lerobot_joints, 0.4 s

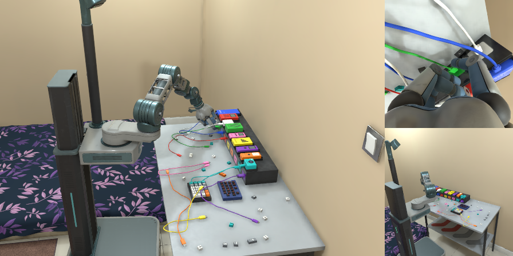R joints 13 -78 59 78 30 23 43, 581 384 38, 53 6 -85, 84 9 53, 0, tips 0 21 128, 20 0 158, 0 -19 95, -20 0 158. Torso joints 580. Base. Camera 322 -1707 1115, 6 89 -46, 100 -6 2
{"j1.pos": 12.6, "j2.pos": -78.5, "j3.pos": 58.9, "j4.pos": 77.6, "j5.pos": 29.6, "j6.pos": 22.8, "j7.pos": 42.7, "grip.pos": 0, "thumb_x.pos": 0.0, "thumb_y.pos": 21.5, "thumb_z.pos": 128.0, "index_x.pos": 20.3, "index_y.pos": 0.0, "index_z.pos": 157.8, "middle_x.pos": 0.0, "middle_y.pos": -18.6, "middle_z.pos": 95.3, "ring_x.pos": -20.0, "ring_y.pos": 0.0, "ring_z.pos": 157.6, "t1.pos": 579.8, "forward.pos": 0.0, "left.pos": 0.0, "turn_left.pos": 0.0}

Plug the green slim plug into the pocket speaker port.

{"j1.pos": 14.2, "j2.pos": -81.1, "j3.pos": 53.1, "j4.pos": 81.1, "j5.pos": 30.8, "j6.pos": 25.3, "j7.pos": 42.5, "grip.pos": 0, "thumb_x.pos": 0.0, "thumb_y.pos": 27.4, "thumb_z.pos": 121.6, "index_x.pos": 20.5, "index_y.pos": 0.0, "index_z.pos": 158.2, "middle_x.pos": 0.0, "middle_y.pos": -23.3, "middle_z.pos": 98.0, "ring_x.pos": -20.1, "ring_y.pos": 0.0, "ring_z.pos": 157.6, "t1.pos": 579.9, "forward.pos": 0.0, "left.pos": 0.0, "turn_left.pos": 0.0}
